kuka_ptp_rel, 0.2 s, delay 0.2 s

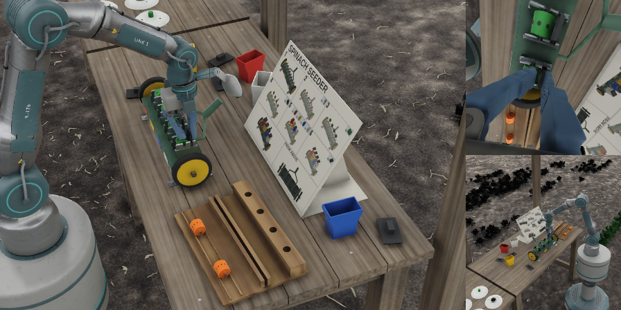R joints 7 16 113 -1 50 105, 498 -62 125, 2 -1 -100, 92 -38 2, 14. Torso joints 115. Base. Camera -283 -1196 1196, 48 59 -64, 75 -66 -5

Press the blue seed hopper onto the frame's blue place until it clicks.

PTP_REL {A1 3.17, A2 -0.12, A3 -2.97, A4 1.06, A5 2.98, A6 1.13}
